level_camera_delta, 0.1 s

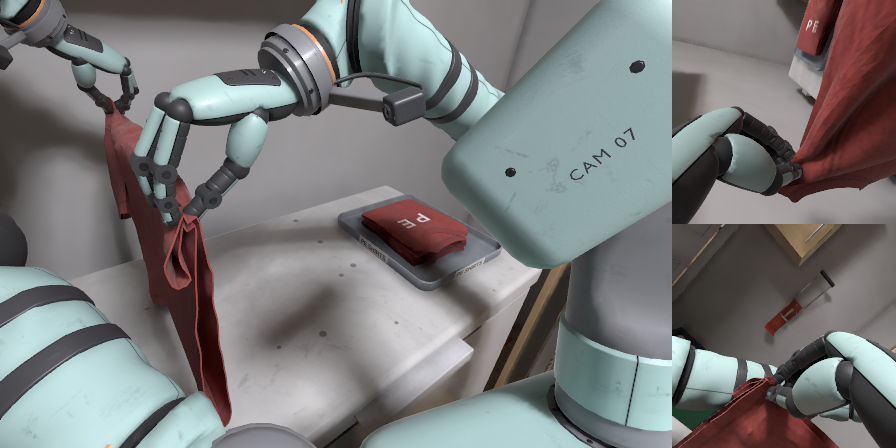R -100 117 207, -34 90 -25, -73 -43 -53, 0, tips 14 36 103, 17 49 106, 3 46 104. L -325 119 510, -29 88 38, -80 0 -60, 0, tips 14 -35 103, 18 -48 105, 5 -47 105. Base. Camera 447, 2 51 86, 100 -5 0

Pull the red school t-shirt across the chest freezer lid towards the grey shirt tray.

R514519510501500499500t504531480i499475487m501489494 L513518510499500499499t504468480i498523488m499511494 B500500500
